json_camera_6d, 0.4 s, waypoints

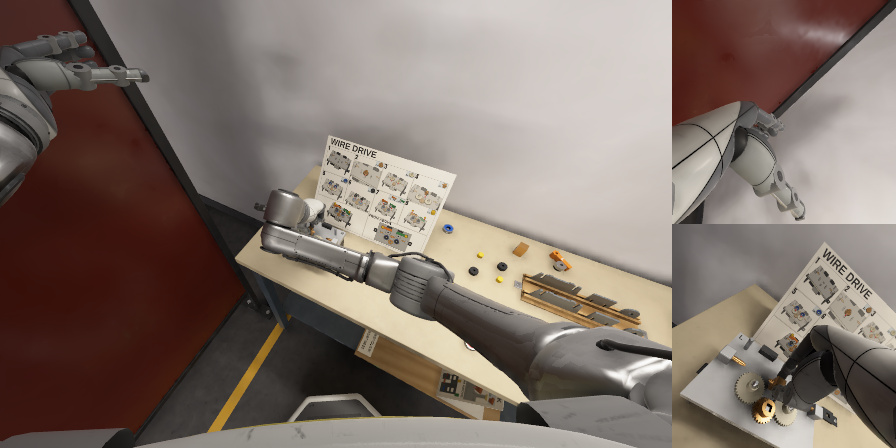R -79 11 835, 2 63 78, 46 -69 55, 2, tips 16 36 134, 18 61 135, 7 48 68, -11 46 60. L -314 -227 365, 51 -61 61, 85 45 -27, 104, tips 9 10 133, 25 -112 135, 6 -113 135, -11 -113 131. Base. Camera 780, 0 -62 -78
{"right": {"position": [-0.079, 0.011, 0.835], "rotation": [-0.886, -0.350, 0.304, 0.464, -0.692, 0.553], "gripper": 0.002, "thumb": [0.016, 0.036, 0.134], "index": [0.018, 0.061, 0.135], "middle": [0.007, 0.048, 0.068], "ring": [-0.011, 0.046, 0.060]}, "left": {"position": [-0.314, -0.227, 0.365], "rotation": [0.113, -0.655, -0.748, 0.853, 0.450, -0.266], "gripper": 0.104, "thumb": [0.009, 0.010, 0.133], "index": [0.025, -0.112, 0.135], "middle": [0.006, -0.113, 0.135], "ring": [-0.011, -0.113, 0.131]}, "base": [0.000, 0.000, 0.000]}

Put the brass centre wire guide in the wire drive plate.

{"right": {"position": [-0.080, 0.015, 0.840], "rotation": [-0.886, -0.350, 0.304, 0.464, -0.692, 0.553], "gripper": 0.000, "thumb": [0.017, 0.053, 0.129], "index": [0.020, 0.044, 0.129], "middle": [0.007, 0.048, 0.068], "ring": [-0.011, 0.046, 0.060]}, "left": {"position": [-0.314, -0.227, 0.365], "rotation": [0.114, -0.655, -0.747, 0.853, 0.450, -0.265], "gripper": 0.104, "thumb": [0.009, 0.010, 0.133], "index": [0.025, -0.112, 0.135], "middle": [0.006, -0.113, 0.135], "ring": [-0.011, -0.113, 0.131]}, "base": [0.000, 0.000, 0.000]}
